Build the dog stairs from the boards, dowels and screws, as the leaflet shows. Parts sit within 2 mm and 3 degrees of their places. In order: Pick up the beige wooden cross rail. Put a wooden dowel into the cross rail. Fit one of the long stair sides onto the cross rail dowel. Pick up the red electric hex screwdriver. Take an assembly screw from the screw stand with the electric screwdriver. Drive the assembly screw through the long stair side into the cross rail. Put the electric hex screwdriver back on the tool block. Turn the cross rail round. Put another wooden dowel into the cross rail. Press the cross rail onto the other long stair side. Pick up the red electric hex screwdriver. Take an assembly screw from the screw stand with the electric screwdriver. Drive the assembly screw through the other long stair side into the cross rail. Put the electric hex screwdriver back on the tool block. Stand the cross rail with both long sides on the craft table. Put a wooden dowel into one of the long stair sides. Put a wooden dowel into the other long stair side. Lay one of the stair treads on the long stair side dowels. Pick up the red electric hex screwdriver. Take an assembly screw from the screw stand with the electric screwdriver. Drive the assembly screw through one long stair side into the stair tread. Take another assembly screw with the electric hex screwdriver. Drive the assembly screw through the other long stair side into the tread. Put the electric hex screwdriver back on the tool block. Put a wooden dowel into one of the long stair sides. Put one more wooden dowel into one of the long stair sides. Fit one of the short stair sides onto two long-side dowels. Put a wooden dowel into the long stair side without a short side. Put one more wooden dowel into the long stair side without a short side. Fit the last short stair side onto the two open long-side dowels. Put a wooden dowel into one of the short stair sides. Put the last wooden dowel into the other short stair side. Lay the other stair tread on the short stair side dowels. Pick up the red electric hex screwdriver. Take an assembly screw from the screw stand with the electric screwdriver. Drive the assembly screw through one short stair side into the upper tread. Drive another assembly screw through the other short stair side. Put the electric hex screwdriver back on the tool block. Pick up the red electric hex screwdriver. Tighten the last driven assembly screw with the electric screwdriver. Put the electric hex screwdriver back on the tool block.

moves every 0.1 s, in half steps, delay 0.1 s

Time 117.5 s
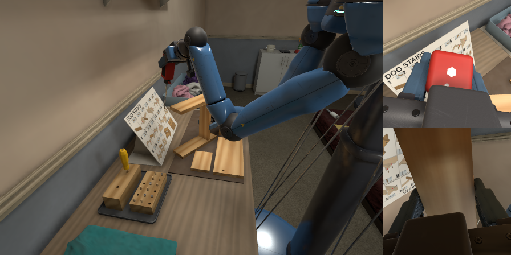C531 R519641490427502431569500427072e606608471 L477548468450551570584509553046e538584398

L577462563496524497500
L584466560497524495500
L589472555495524494500
L590476550494524492500
L594482544491524491500
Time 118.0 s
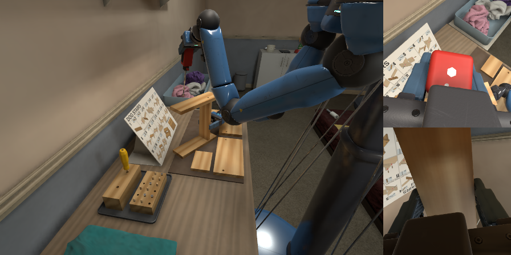C531 R519641490427502431569500427072e606608471 L497540484467555577593507535046e540577407

L596488538490522489500
L591494532488520488500
L565514520491514491500
L535528508496508495500
L512522501
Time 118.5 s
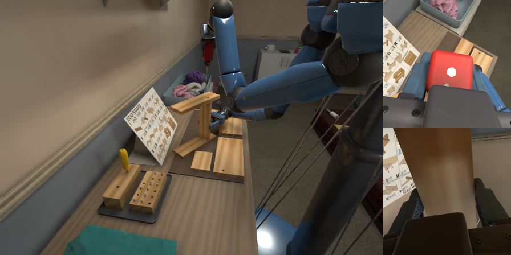C531 R519641490427502431569500427072e606608471 L521538494487564576599500517046e546572416

L502506499
hold
hold
L501510497
L501522497
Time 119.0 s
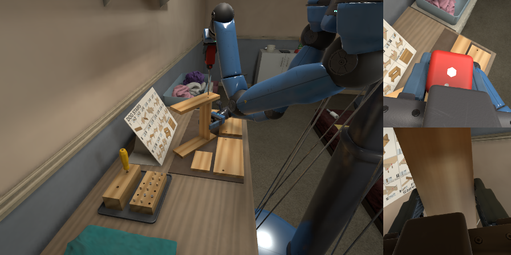C531 R519641490427502431569500427072e606608471 L522542494488564576599500515046e548574415

L501524497
L501520497
L502520499
L500520500
L500518500
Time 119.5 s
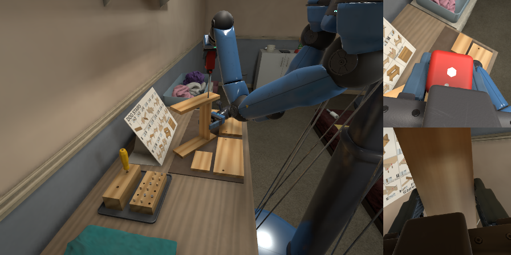C531 R519641490427502431569500427072e606608471 L522549494488565575599500516046e550579412

L501516497
hold
hold
hold
L499508503
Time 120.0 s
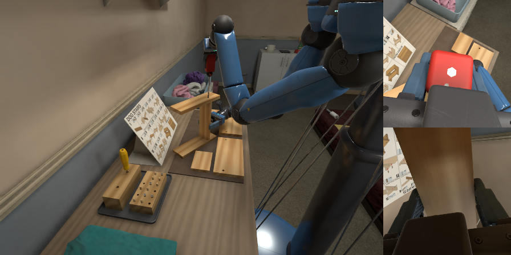C531 R519641490427502431569500427072e606608471 L522550493488564576599500516046e550580411

L501508502497502499500
hold
hold
hold
L500512500
